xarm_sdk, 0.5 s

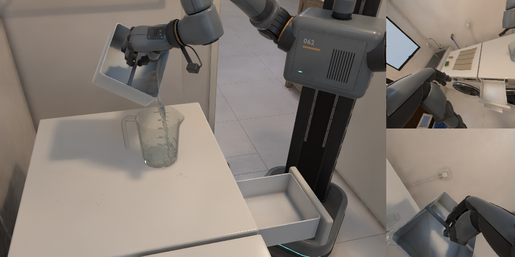R 657 -368 389, -24 -63 -74, 64 -67 36, 4, tips 17 33 123, 24 54 124, 6 52 124, -13 49 120. L 473 186 548, 0 0 -100, -100 0 0, 96, tips 17 13 122, 29 -106 123, 6 -107 125, -18 -107 121. Camera 1290 203 760, -70 -43 -57, -53 85 1
right.set_servo_cartesian([657.1, -368.4, 389.0, 153.9, 34.6, 28.2])
right.set_gripper_position(31)
right.move_thumb(16.8, 33.0, 123.4)
right.move_index(24.1, 53.9, 124.2)
right.move_middle(5.6, 52.1, 124.2)
right.move_ring(-12.8, 49.2, 120.4)
left.set_servo_cartesian([472.7, 186.5, 548.2, 179.9, 0.0, -89.9])
left.set_gripper_position(850)
left.move_thumb(16.9, 12.7, 122.0)
left.move_index(29.1, -106.0, 123.5)
left.move_middle(5.6, -106.9, 124.6)
left.move_ring(-18.0, -107.0, 121.0)

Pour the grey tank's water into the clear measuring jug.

right.set_servo_cartesian([657.5, -363.3, 391.0, 150.3, 36.7, 26.3])
right.set_gripper_position(0)
right.move_thumb(20.2, 69.9, 105.4)
right.move_index(22.1, 33.3, 113.5)
right.move_middle(5.6, 45.1, 120.9)
right.move_ring(-12.7, 43.3, 117.4)
left.set_servo_cartesian([471.9, 187.0, 548.4, 180.0, 0.0, -89.9])
